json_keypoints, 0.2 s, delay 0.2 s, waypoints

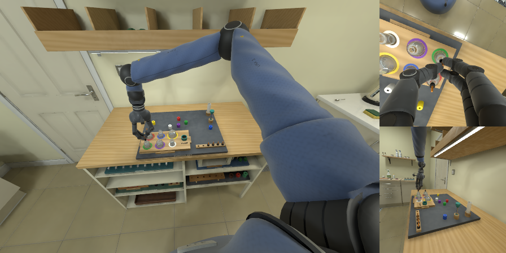R 738 42 127, -9 9 -99, -4 99 10, 0, tips 0 -10 175, 15 8 178, -15 5 176. Base. Head -20 41. Camera 137 -33 674, 70 -26 -66, -34 -94 0
{"arm": {"points": [749.2, 30.6, 245.9, 738.2, 32.0, 126.0, 737.5, 51.9, 128.0], "thumb": [0.0, -9.6, 175.3], "index": [15.2, 8.1, 177.7], "middle": [-15.2, 4.6, 176.2]}, "base": [0.0, 0.0, 0.000], "head": [-0.352, 0.718]}

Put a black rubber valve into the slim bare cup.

{"arm": {"points": [749.2, 30.6, 237.9, 738.2, 32.0, 118.0, 737.5, 51.9, 120.0], "thumb": [0.0, -5.8, 173.6], "index": [15.2, 2.2, 176.0], "middle": [-15.2, 2.8, 175.4]}, "base": [0.0, -0.1, -0.001]}
